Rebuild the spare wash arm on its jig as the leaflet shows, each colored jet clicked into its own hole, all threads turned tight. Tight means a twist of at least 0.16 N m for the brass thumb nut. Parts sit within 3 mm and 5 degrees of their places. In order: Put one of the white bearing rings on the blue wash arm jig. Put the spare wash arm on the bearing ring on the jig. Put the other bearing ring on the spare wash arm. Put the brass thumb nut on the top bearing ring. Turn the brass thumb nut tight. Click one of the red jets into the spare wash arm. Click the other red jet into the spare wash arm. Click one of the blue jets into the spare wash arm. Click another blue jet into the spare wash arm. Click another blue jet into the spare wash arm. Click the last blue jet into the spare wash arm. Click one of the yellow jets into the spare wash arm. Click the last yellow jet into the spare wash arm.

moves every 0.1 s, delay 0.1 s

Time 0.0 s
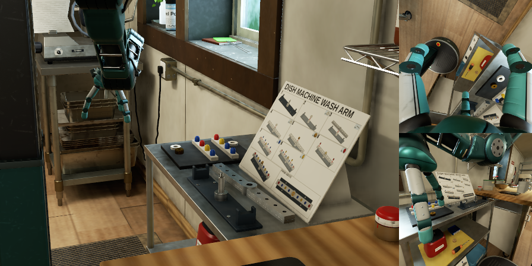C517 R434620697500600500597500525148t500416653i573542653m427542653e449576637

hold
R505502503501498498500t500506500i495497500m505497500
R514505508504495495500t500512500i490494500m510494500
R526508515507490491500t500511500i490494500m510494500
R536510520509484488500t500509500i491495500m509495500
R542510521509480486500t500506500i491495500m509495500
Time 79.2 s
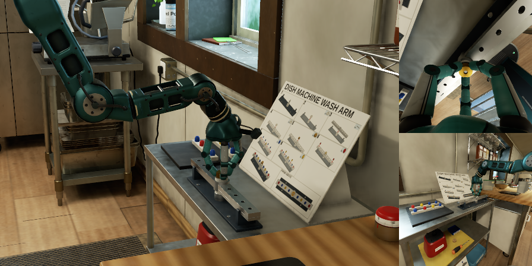C517 R521633601501600501413501451019t500484651i514508652m481511652e442578571

hold
Ri469484477
Rt500518491i476488484m526485485
Rt500506497i491495496m510494496
R497499501t500499500i501500500m500500501
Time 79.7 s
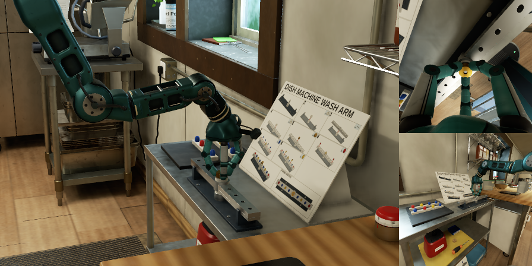C517 R521633601501600501413501451020t500484651i514508652m481511652e442578571

R497492501t500499500m499500500
R496484504499500501500t500500499i500500499
R486481519500495501500t500501499
R475483534500489500500t500499500i501500500
R468490544499485500500t500498501i503501500m501499500
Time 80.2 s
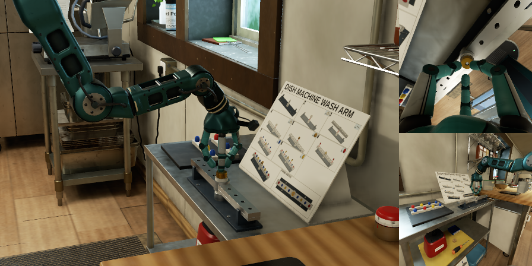C517 R516627607501600501415501447023t500482651i516509652m480512652e439579573

R465496550499483500500t500497501
R464500551500483501500
R464500551501483501500
R465500550501483501500
R465500550500483500500
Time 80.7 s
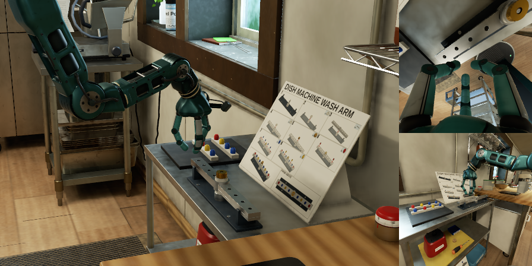C517 R497625634501600500436501423026t500479652i518511652m481511652e434579581

R464500551500483500500
R464500551501483501500
R464502551501483501500
R465506550501483500500
R469516544501485500500
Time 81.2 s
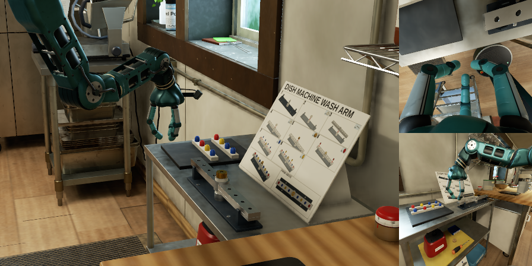C517 R478625663500600500465500406026t500479652i518511652m481511652e433575594

R474526536501488500500
R484526522501492500500
R493520510
R499511502
hold
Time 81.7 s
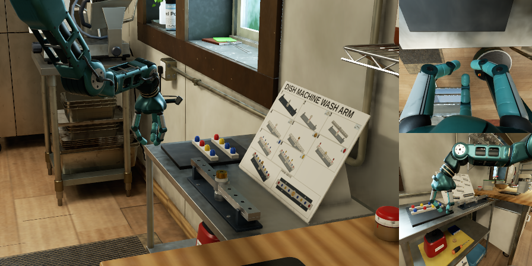C517 R468637677500600500480500402026t500479652i518511652m481511652e432571602

hold
hold
B501500500
R500501500 B508500500
B521500500
